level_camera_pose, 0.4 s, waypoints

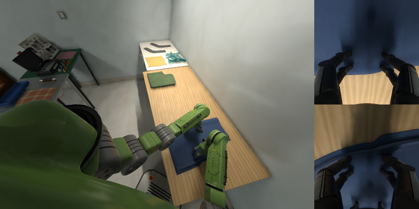R 308 778 194, 0 100 0, -98 0 -21, 70, tips 18 -43 147, 18 43 147, -18 42 147, -18 -43 147. L 269 777 368, 0 100 0, -98 0 -20, 69, tips 18 43 147, 18 -42 147, -18 -43 147, -18 43 146. Base. Camera 1604, 0 78 62, 100 0 0
R577694298500600500402500479070t500500500i500500500m500500500r500500500 L567694342500600500402500480069t500500500i500500500m500500500r500500500 B500500500

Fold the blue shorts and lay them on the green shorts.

R577695298500600500402499479070 L567695342499600500402499479069
